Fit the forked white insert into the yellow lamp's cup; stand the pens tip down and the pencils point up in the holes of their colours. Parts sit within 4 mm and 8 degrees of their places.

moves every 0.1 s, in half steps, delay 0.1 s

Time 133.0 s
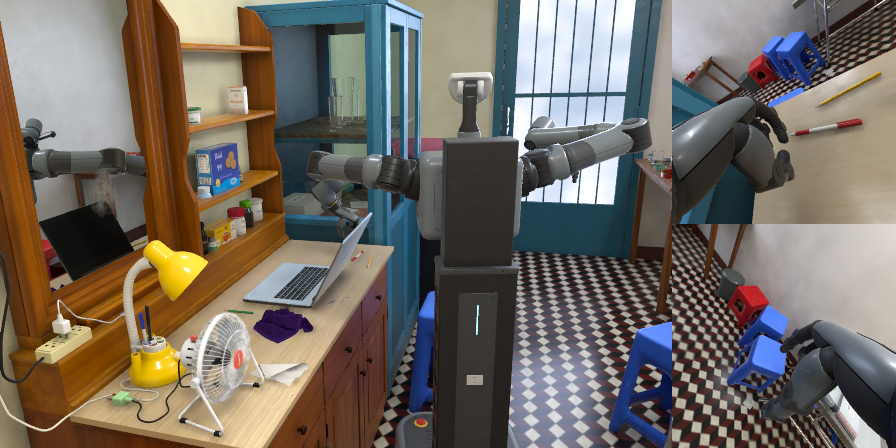C516 R706609748500600500600500509052t516499624i528593625m506543574r487541566e719559663 L506671787500600500400500496004t517469607i525439609m506456573r487460565e484583712

L424482480498488500500
L463492490
L491498498
L502500500500500500500
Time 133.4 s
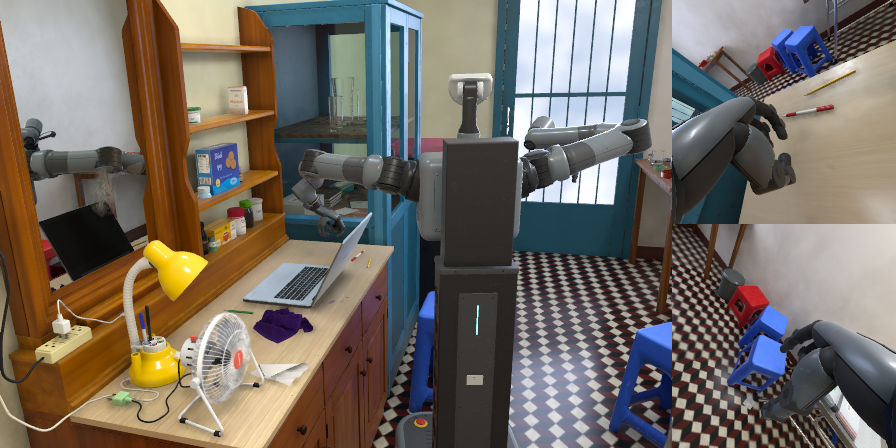C516 R706608748500600500600500509052t516499624i528593625m506543574r487541566e719560663 L490667783501600500401501487009t517471608i526436609m506456575r487460567e480581707

hold
hold
hold
hold
hold
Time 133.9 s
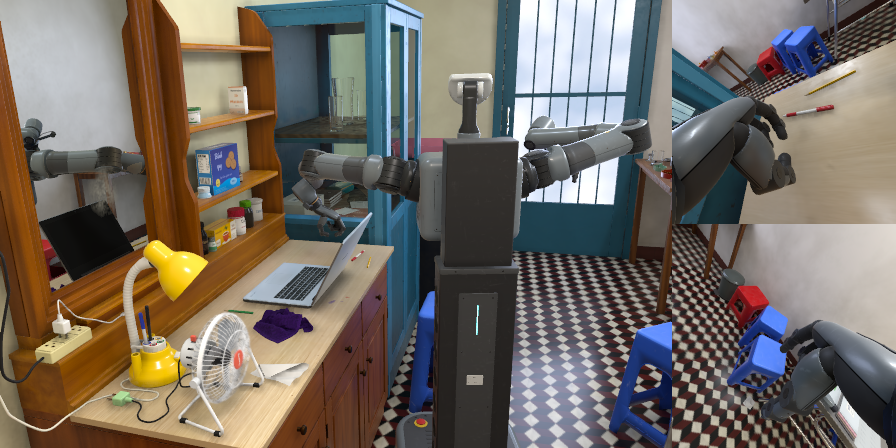C516 R706608748500600500600500509052t516499624i528593625m506543574r487541566e719560663 L490667783501600500401501487009t517471608i526436609m506456575r487460567e480581707

hold
B500500495
B500500481
L502500500 B500500462
R503500497 L504498501 B500500449
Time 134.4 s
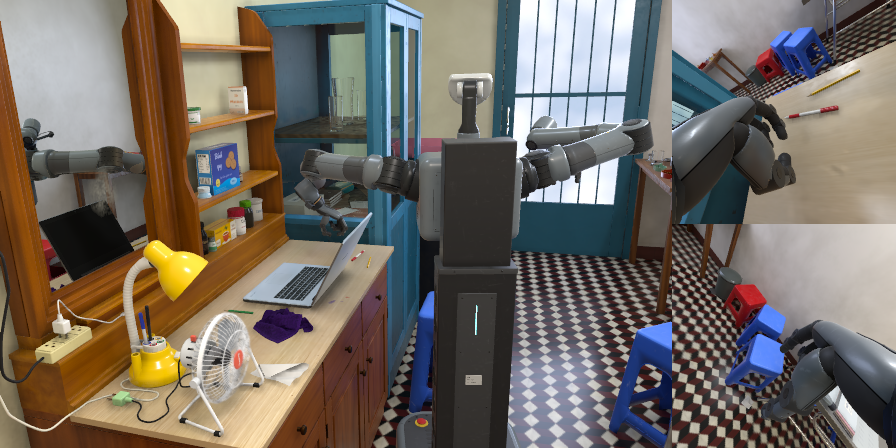C516 R709608744501600500600500506052t516499624i528593625m506543574r487541566e719560660 L494667786501600500400501490009t517471608i526436609m506456575r487460567e481581709

R507502496 L506498500 B500500447
B500500456
R498498501 B500500474
hold
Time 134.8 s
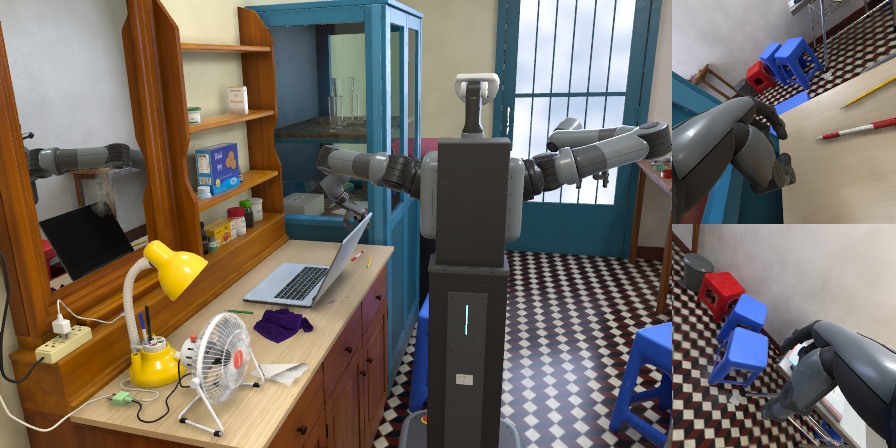C516 R724609725500600500600500491052t516499624i528593625m506543574r487541566e720560641 L518667799500600500400501505009t517471608i526435609m506456575r487460567e493581725

R493498505 L493502499
hold
hold
L503498501
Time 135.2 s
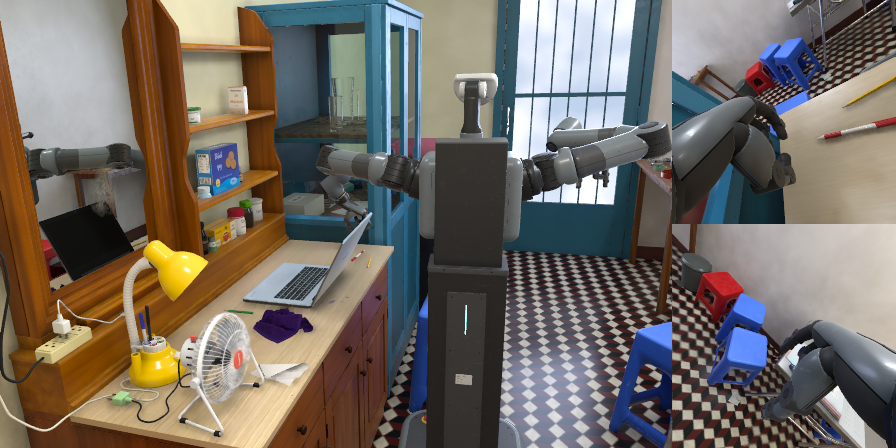C516 R723608726500600500600500491052t516499624i528593625m506543574r487541566e720560640 L517667799501600499400501505009t517471608i526435609m506456575r487460567e494580726

hold
hold
hold
L499502507
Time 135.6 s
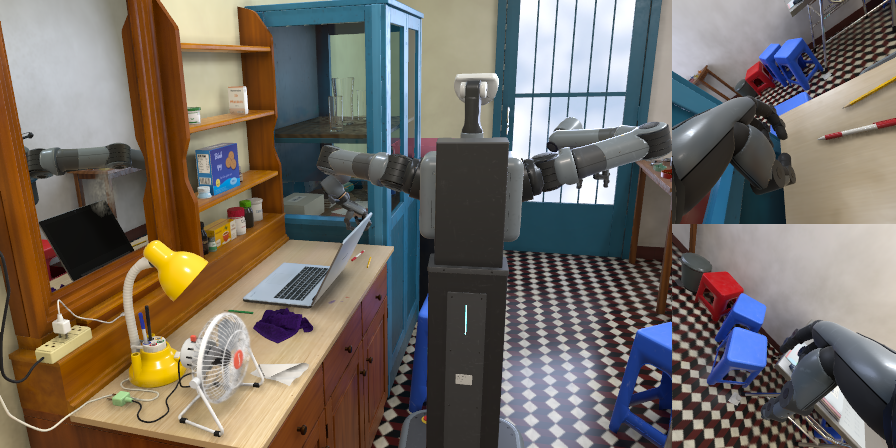C516 R723609726500600500600500491052t516499624i528593625m506543574r487541566e720560640 L517667799501600500400501505009t517471608i526435609m506456575r487460567e494581727

L496504512501500502500
L498504510
hold
hold
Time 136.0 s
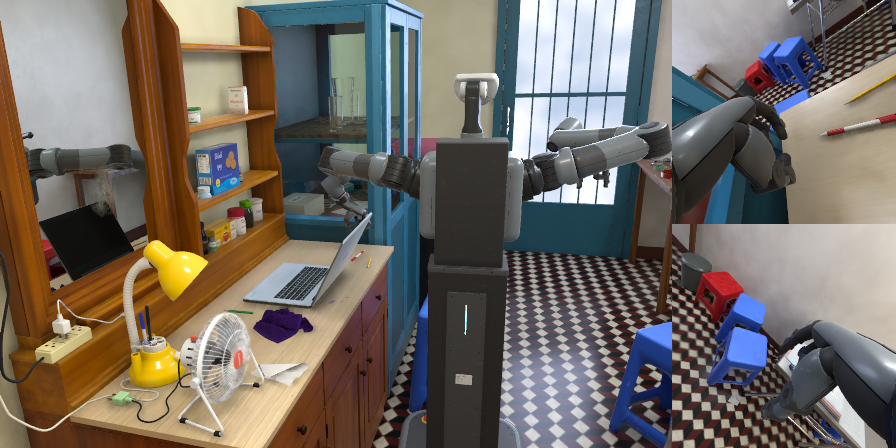C516 R723609726500600500600500491052t516499624i528593625m506543574r487541566e720560640 L517668801500600500400500505009t517471608i526435609m506456575r487460567e495582728

hold
L497500499
L501504497
L508522488500494500500
R498500501 L514544477500488500500
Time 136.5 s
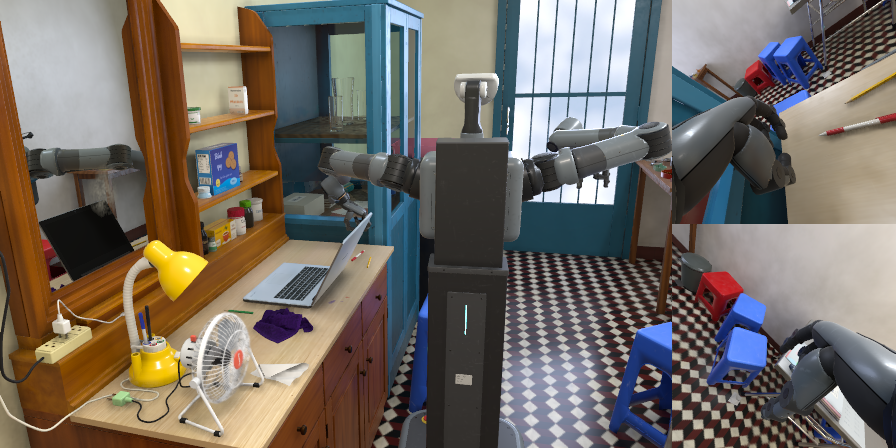C516 R723609726500600500600500491052t516499624i528593625m506543574r487541566e720560640 L517669801500600500400500505009t517471608i526435609m506456575r487460567e495582728

L517554469500488500500
L517552469502488499500
L514546477502488499500
L510540483500492500500
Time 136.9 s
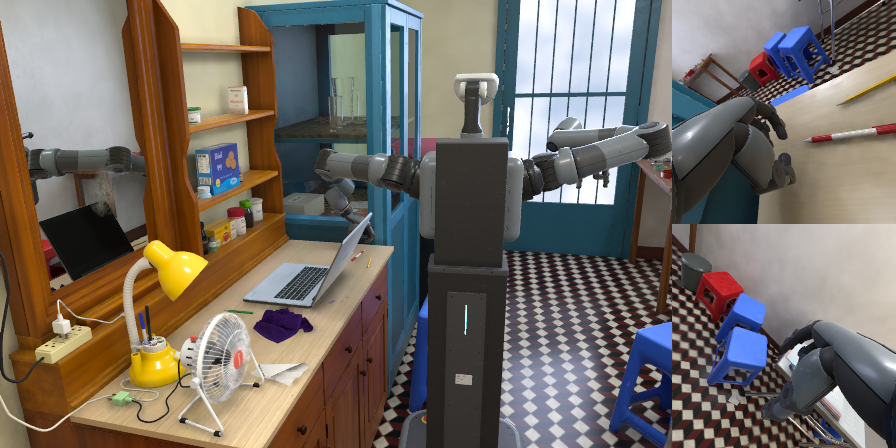C516 R723609726500600500600500491052t516499624i528593625m506543574r487541566e720560640 L521680795500600500400500495009t517471608i526435609m506456575r487460567e492583725

L507534491500496500500
L503526497
L500514500
hold
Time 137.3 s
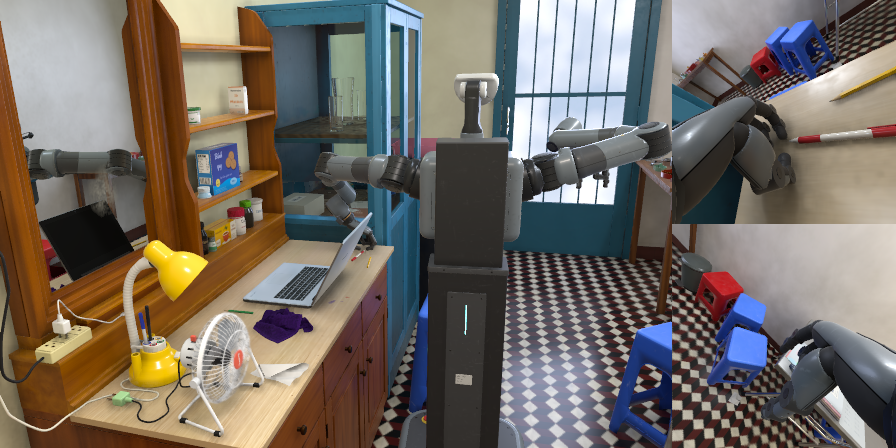C516 R723609726500600500600500491052t516499624i528593625m506543574r487541566e720560640 L522687793500600500400500492009t517471607i526435609m506456575r487460567e492586724

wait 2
Lt501497500i500502500
Lt500495500i499504500
hold
Li500504501
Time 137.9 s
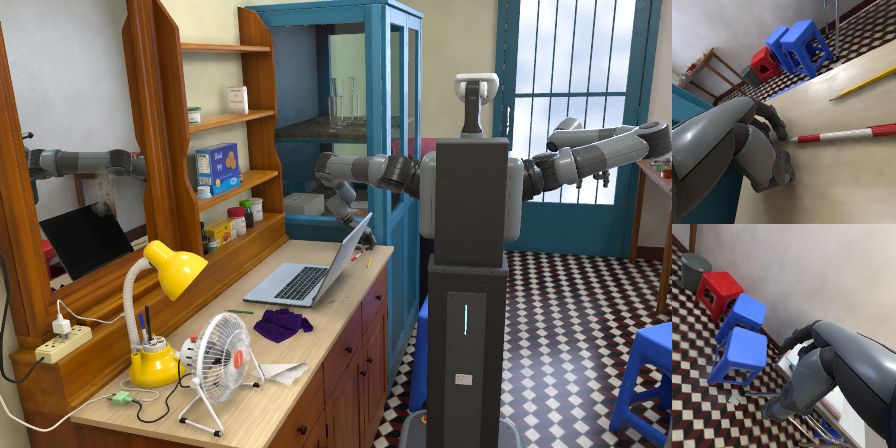C516 R723609726500600500600500491052t516499624i528593625m506543574r487541566e720560640 L522687793500600501400500492004t517467607i525438608m506456575r487460567e492587725

Li500504501
Li499504500
Lt500498500i499505500
Lt500497500i499505500
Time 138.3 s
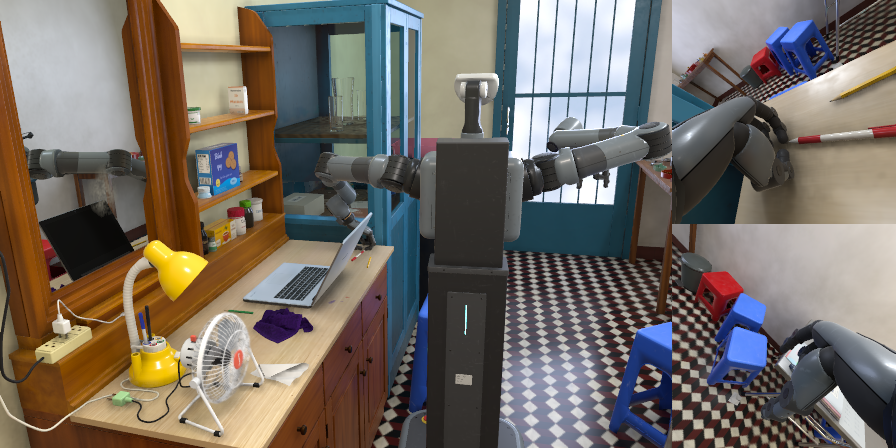C516 R723609726500600500600500491052t516499624i528593625m506543574r487541566e720560640 L522687793500600501400500492000t517465607i525443609m506456575r487460567e492587725

Li499504501
Lt500497500i499504500
Lt500497500
Lt500497500
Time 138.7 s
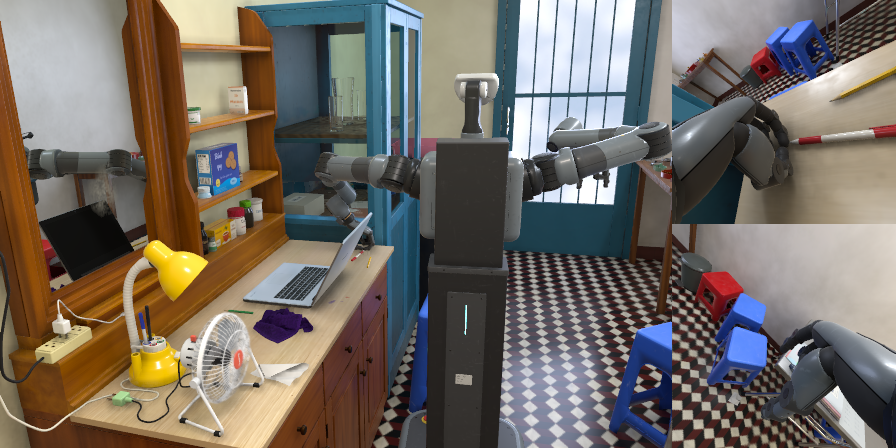C516 R723609726500600500600500491052t516499624i528593625m506543574r487541566e720560640 L522687793500600501400500492000t517462607i524448609m506456575r487460567e492587725

Lt500497501
Lt500497500
Lt501500500
Lt501498499i500504498m500500498r500500498
Lt501497498i500505497m500500497r500500497
Lm500500497r500500497
Lm500500497r500500497
Lm500500497r500500497
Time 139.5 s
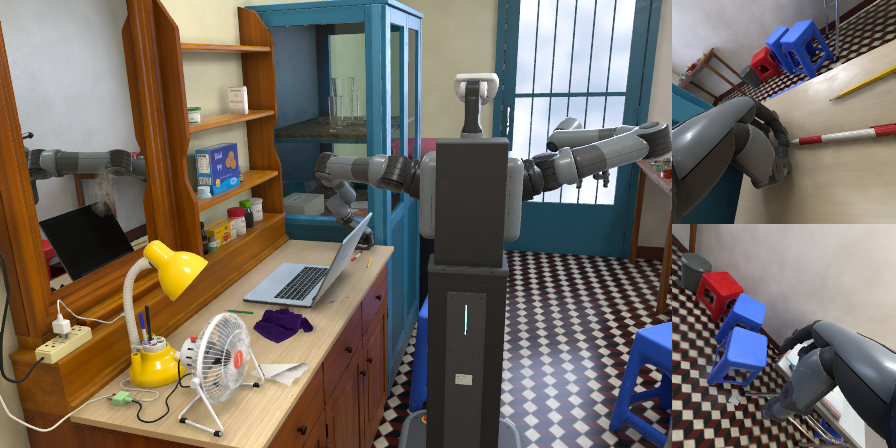C516 R723609726500600500600500491052t516499624i528593625m506543574r487541566e720560640 L522687793500600500400500492000t517460606i524450608m506456571r487460564e492587725

Lm500500497r500500497
L500500500m500500497r500500497
L500494500m500500497r500500497
L500484500m500500497
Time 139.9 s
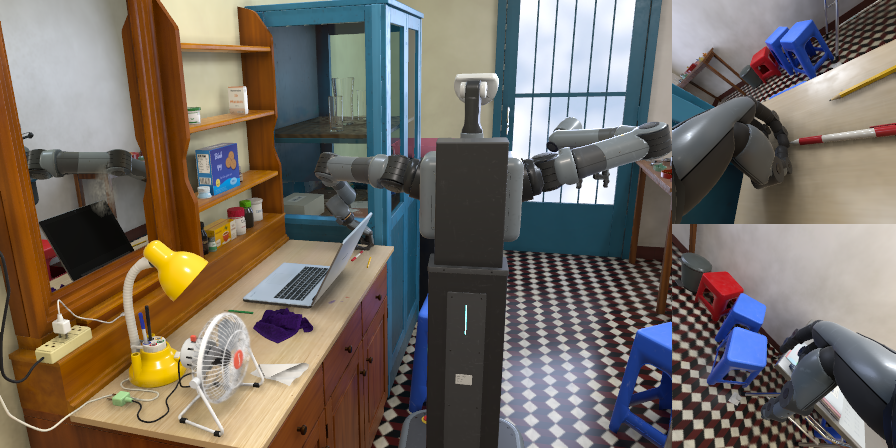C516 R723609726500600500600500491052t516499624i528593625m506543574r487541566e720560640 L522687793500600500400500492000t517460607i524450608m506456568r487460560e492587725

L500474500m500500497r500499498
L500468500m500500497
L500454500m500499498r500499499
L500446500r500499499
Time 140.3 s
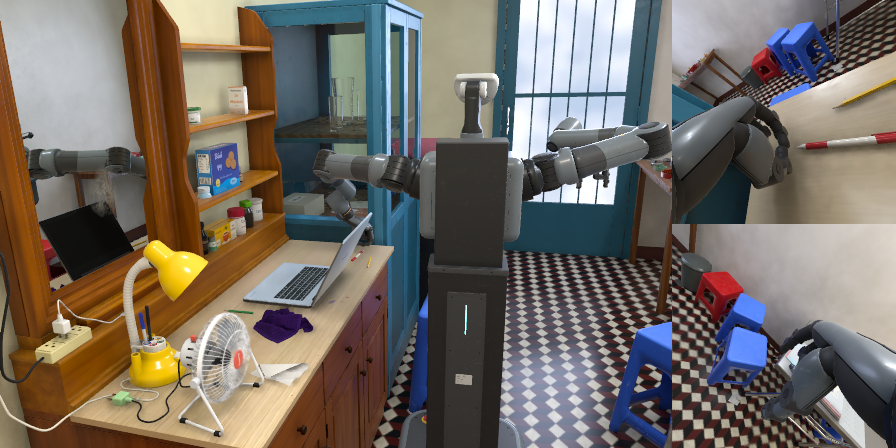C516 R723609726500600500600500491052t516499624i528593625m506543574r487541566e720560640 L522681793500600500400500492000t517460607i524450608m506456564r487459558e490584723

L500464500r500499499
L502488499r500499499
Lt501499500i500501500m500500501r500499500
Lm500501503r500500502
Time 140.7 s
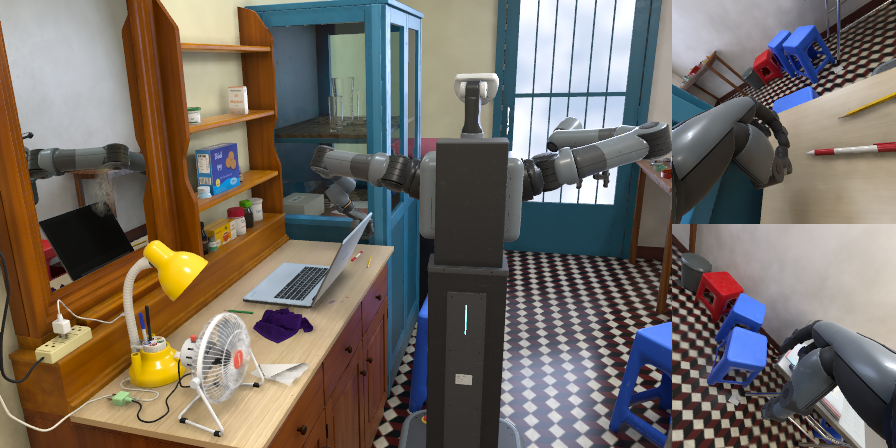C516 R723609726500600500600500491052t516499624i528593625m506543574r487541566e720560640 L522674793500600501400500492000t517460607i524450608m506455563r486458557e489580721

L500496504t500499500m500501503r500501503
L506474524t500502500i500497500m500501504r500501504
L513454542499500498500t500508501i501491500m500500506r500501505
L510466530t500510500i501488500m500501507r500501507
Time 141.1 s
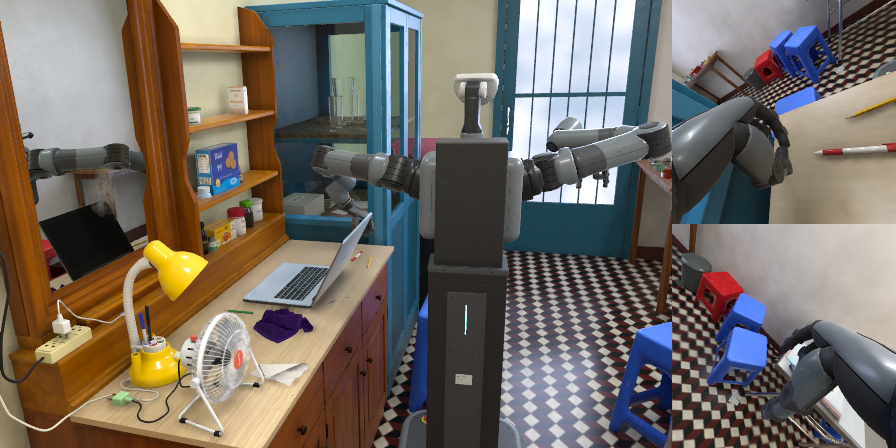C516 R723608726500600500600500491052t516499624i528593625m506543574r487541566e720560640 L523670797500600500400500492000t517462607i524448609m506456568r487459560e489580722

L505488511t500508500i501490500m500500506
L498500501
hold
L498504496
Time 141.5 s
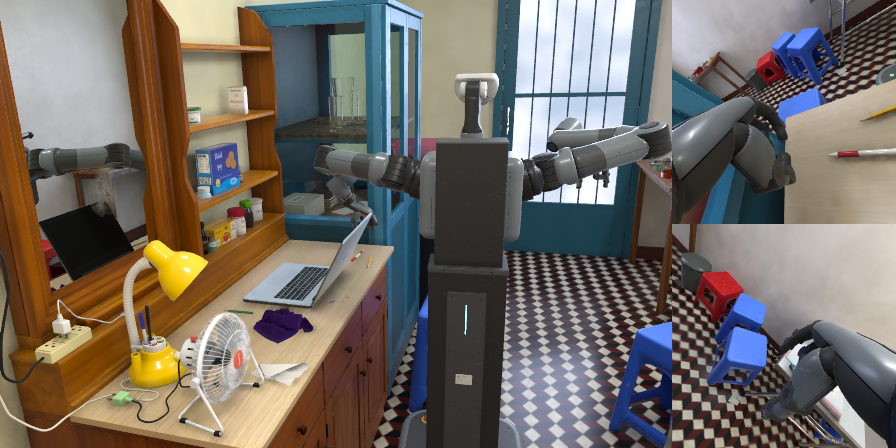C516 R723609726500600500600500491052t516499624i528593625m506543574r487541566e720560640 L524668799501600500400501492008t517471607i525436608m506456574r487460567e491580724

L497524488501504502500
L494546481501508502500
L492556475500510500500
L492556475500508500500
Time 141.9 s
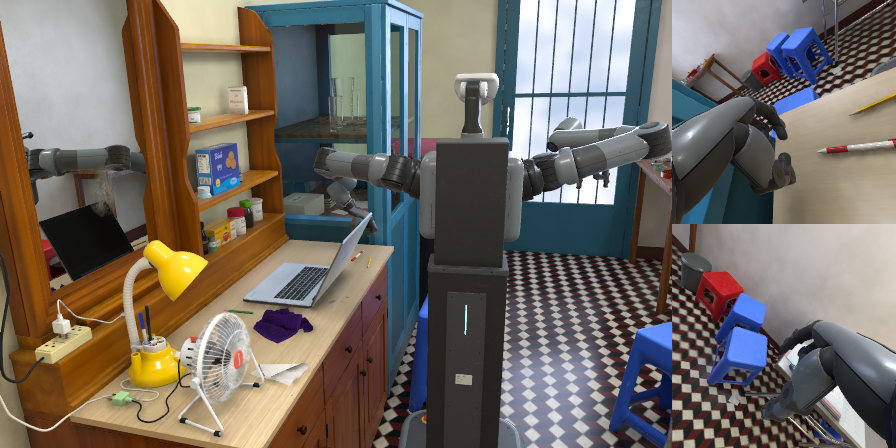C516 R723609726500600500600500491052t516499624i528593625m506543574r487541566e720560640 L523676796500600500400500497008t517471607i525436609m506456575r487460567e491583724

L496550480500506500500e508520510
L496540486500506500500
L500530494
L498526496
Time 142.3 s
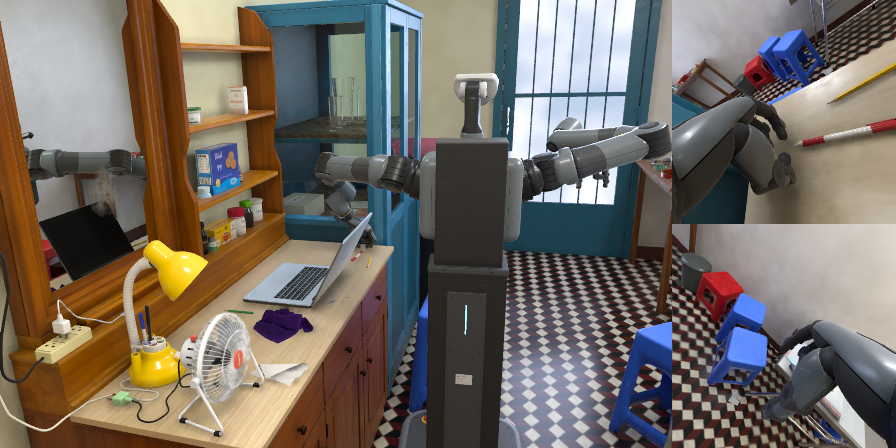C516 R723609726500600500600500491052t516499624i528593625m506543574r487541566e720560640 L522685792500600500400500501008t517471607i525436609m506456575r487460567e492587725

L500514500
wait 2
Lt500501501i500499501
Lt500498501i500502501
Lt500496501i500504501
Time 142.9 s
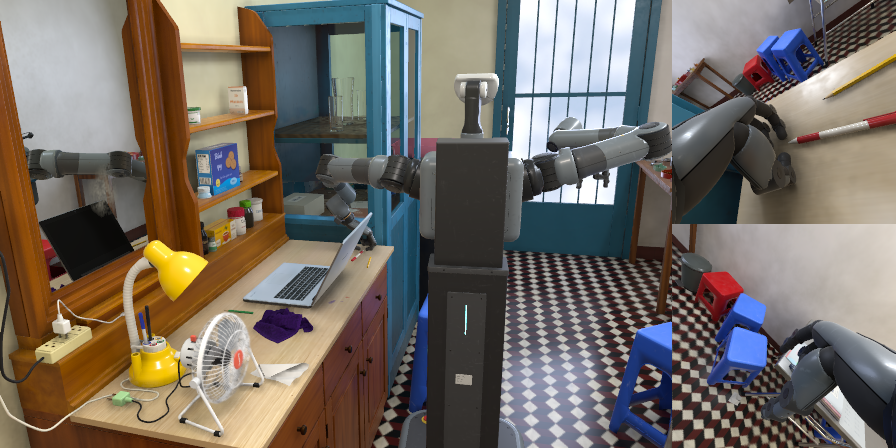C516 R723609726500600500600500491052t516499624i528593625m506543574r487541566e720560640 L522687793500600500400500501008t517471607i525436608m506456575r487460567e493588725

Li500504500
Li500505500
Lt500498500i500505500
Li500505500
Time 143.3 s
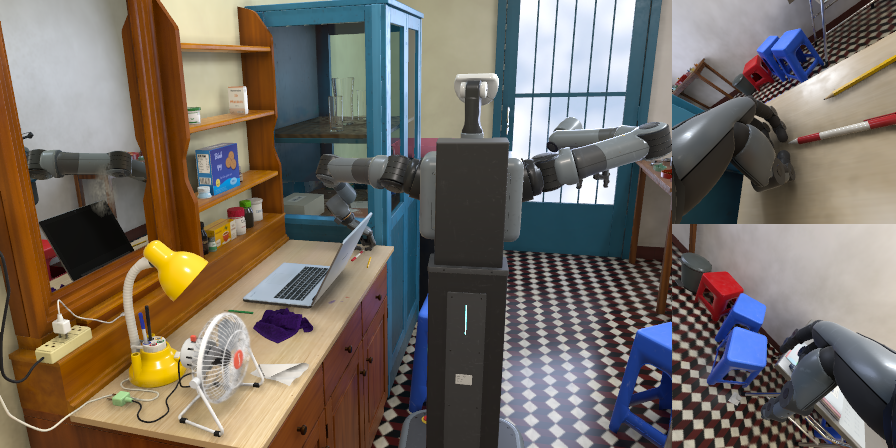C516 R723609726500600500600500491052t516499624i528593625m506543574r487541566e720560640 L522687793500600500400500501003t517467607i525441609m506456575r487460567e493588725

Lt500498500i500505500
Lt500497500i500504500
Lt500497501i500504501
Lt500497501
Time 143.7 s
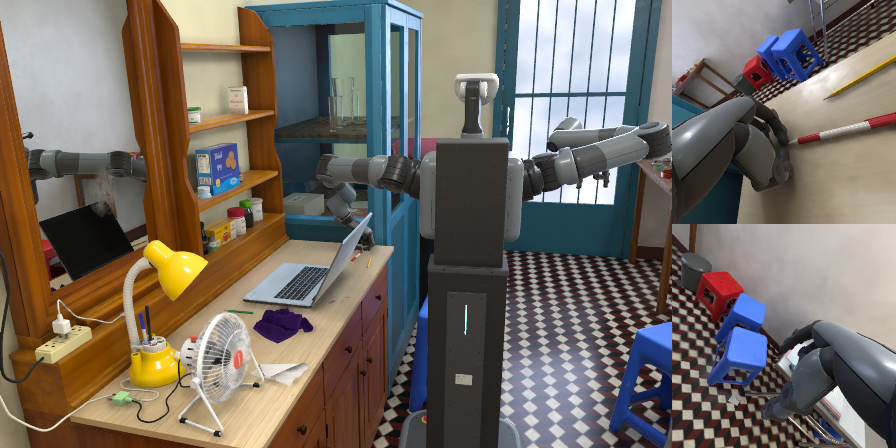C516 R723609726500600500600500491052t516499624i528593625m506543574r487541566e720560640 L522687793500600500400500501000t517465607i524447608m506456575r487460567e493588725

Lt500497501
Lt500496500i500501500
Lt500496500
Lt500499500
Lt500499499i500503498r500500499
